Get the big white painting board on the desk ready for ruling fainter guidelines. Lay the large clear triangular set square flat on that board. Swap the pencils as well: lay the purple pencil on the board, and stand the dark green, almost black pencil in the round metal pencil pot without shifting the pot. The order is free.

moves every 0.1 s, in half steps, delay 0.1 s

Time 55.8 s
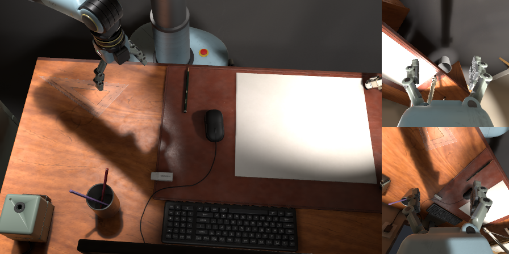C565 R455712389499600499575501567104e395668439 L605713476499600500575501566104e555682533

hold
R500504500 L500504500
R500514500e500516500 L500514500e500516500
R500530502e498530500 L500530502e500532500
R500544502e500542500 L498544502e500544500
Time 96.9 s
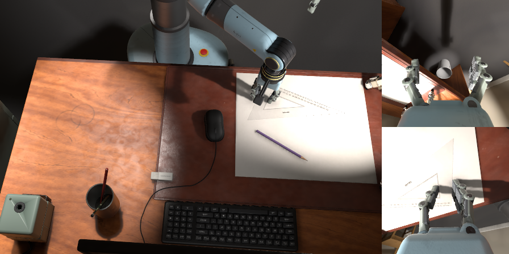C565 R555769402498600501410498543031e495687447 L605743476499600500575501566104e555712533

R500500500500500498512
hold
hold
hold
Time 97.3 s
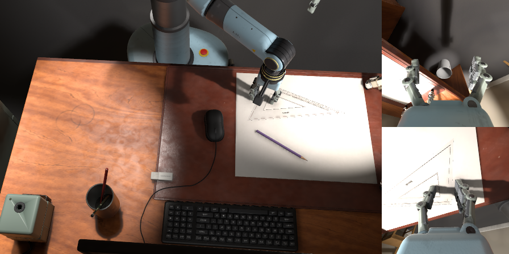C565 R555769402499600501410498543044e495688447 L605743476499600500575501566104e555712533

hold
R500476500
R496450500500500500505
R482426500
R464414498500502502511
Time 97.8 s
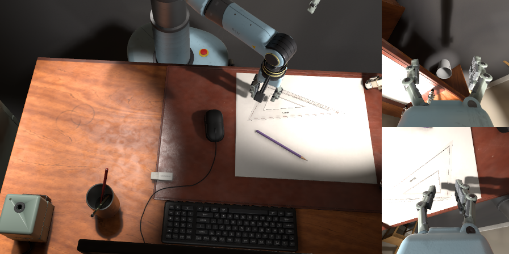C565 R553760402499600501410499543049e493693451 L605743476499600500575501566104e555712533

R446412494
R436416493502500502505
R444434496
R460454497
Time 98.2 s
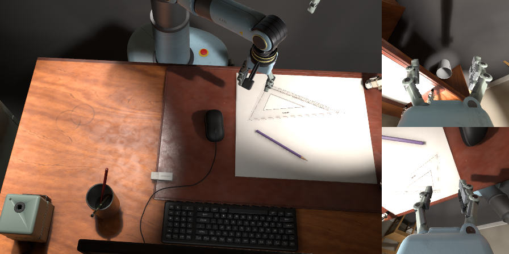C565 R542743401499600501410499543060e487700455 L605743476499600500575501566104e555712533

R478478498
R492492499
R498498500
R500498500500500500500
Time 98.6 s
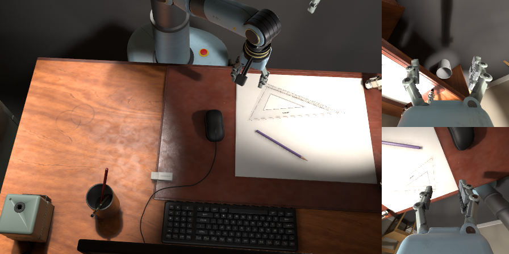C565 R540740401498600501410498543060e486701455 L605743476499600500575501566104e555712533

hold
hold
hold
hold
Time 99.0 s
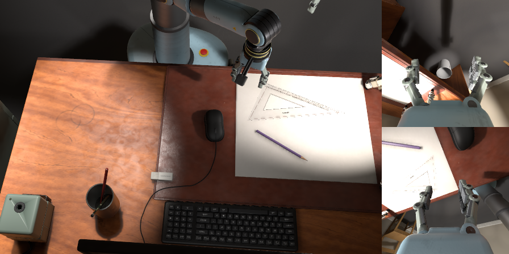C565 R540740400498600501410498543060e486701454 L605743476499600500575501566104e555712533

hold
hold
hold
hold
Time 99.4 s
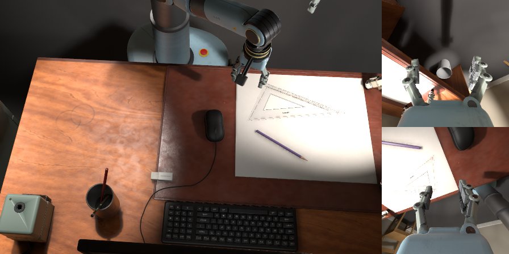C565 R540740400498600501410498543060e486701454 L605743476499600500575501566104e555712533

done
